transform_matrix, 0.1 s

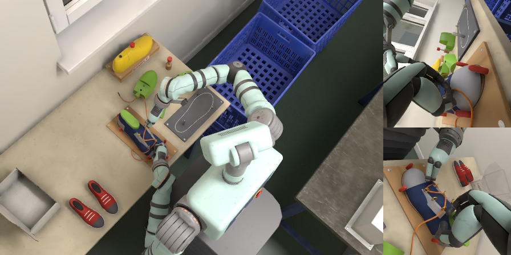R 425 -60 920, 26 -6 -96, -21 97 -12, 8, tips 14 25 90, 15 54 92, 6 37 62. L 340 14 848, 56 -2 -83, -43 85 -31, 0, tips 15 -33 92, 16 -43 92, 6 -38 53. Base. Camera 39 414 2436, 15 -34 -93, -74 -66 12
right matrix: -0.943 -0.213 0.256 0.425 -0.236 0.970 -0.061 -0.060 -0.235 -0.117 -0.965 0.920; gripper: 0.008; thumb: 0.014 0.025 0.090; index: 0.015 0.054 0.092; middle: 0.006 0.037 0.062
left matrix: -0.709 -0.434 0.555 0.340 -0.532 0.847 -0.017 0.014 -0.463 -0.307 -0.832 0.848; gripper: 0.000; thumb: 0.015 -0.033 0.092; index: 0.016 -0.043 0.092; middle: 0.006 -0.038 0.053
base: 0.000 0.000 0.000

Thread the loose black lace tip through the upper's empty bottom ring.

right matrix: -0.945 -0.214 0.247 0.427 -0.236 0.970 -0.062 -0.055 -0.226 -0.117 -0.967 0.920; thumb: 0.014 0.024 0.090; index: 0.014 0.054 0.092
left matrix: -0.691 -0.453 0.564 0.341 -0.553 0.833 -0.007 0.013 -0.466 -0.317 -0.826 0.849; thumb: 0.016 -0.042 0.086; index: 0.018 -0.035 0.087; middle: 0.006 -0.037 0.053
